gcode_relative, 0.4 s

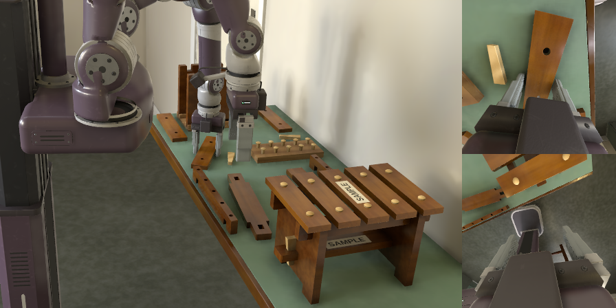R 320 -215 317, 0 1 -100, 0 -100 -1, 94. L 331 415 14, -1 0 -100, -95 31 1, 60. Base. Camera 114 -1382 842, 15 90 -42, 99 -14 5

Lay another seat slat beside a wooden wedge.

T2 G91 G1 X0.0 Y0.9 Z24.0
